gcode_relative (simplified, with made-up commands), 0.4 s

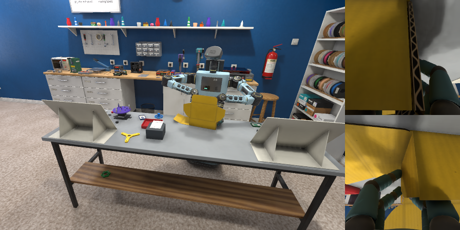R 508 -107 40, 64 3 -77, -5 100 0, 0, tips 19 -6 130, 19 6 130, -19 7 130, -19 -5 130. L 540 104 27, 59 -4 -81, 6 100 0, 4, tips 18 12 129, 19 -8 128, -19 -8 129, -19 11 129. Base. Camera 1760 104 637, -87 -26 -42, -30 96 2

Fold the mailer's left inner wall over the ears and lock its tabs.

T2 G91 G1 X1.4 Y0.3 Z-6.0 A-0.3 B-6.3 C0.1 S0.0
